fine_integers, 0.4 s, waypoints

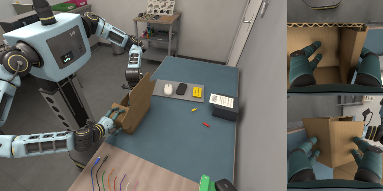R 399 -122 883, 9 88 -47, 4 47 88, 84, tips 19 -50 131, 19 50 131, -19 51 131, -19 -50 131. L 417 61 820, 1 7 -100, 10 99 7, 66, tips 18 41 131, 19 -41 131, -19 -42 131, -19 41 131. Base. Camera 725 -505 1467, -32 67 -67, 92 38 -6
39909,-12246,88261,1263,26453,15925,8387,1898,-5033,13117,1857,4974,13099,-1857,5127,13101,-1857,-4997,13100,41710,6080,82003,1603,31315,1038,6580,1847,4115,13118,1857,-4085,13126,-1857,-4229,13118,-1857,4113,13070,0,0,0

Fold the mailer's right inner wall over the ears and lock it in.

40005,-12499,88226,2238,25874,15890,8401,1798,-4941,13116,1857,4990,13102,-1857,4949,13103,-1857,-4964,13096,41688,6122,81361,1586,31288,1392,7407,1848,4112,13122,1857,-4890,13150,-1857,-4221,13212,-1857,4078,13070,-1,1,1
